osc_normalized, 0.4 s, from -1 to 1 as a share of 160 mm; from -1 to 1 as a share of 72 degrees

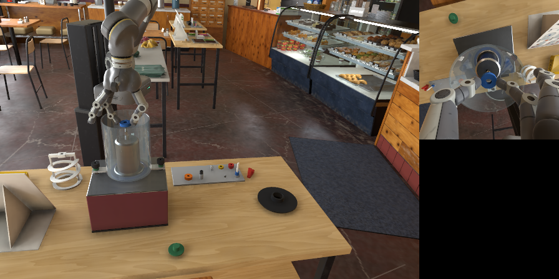R 354 -547 368, -2 0 -100, -99 -16 2, 31, tips 0 -29 175, 30 100 174, 0 25 177, -30 101 173. Base. Camera 800 -1384 787, -16 87 -47, 97 21 6

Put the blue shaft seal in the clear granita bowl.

[0.013, -0.001, -0.055, 0.000, 0.000, 0.000, 0.78, 0.000, 0.000, 0.000, 0.000, 0.000, 0.000, 0.000, 0.000, 0.000, 0.000, 0.000, 0.000, 0.000, 0.000, 0.000]
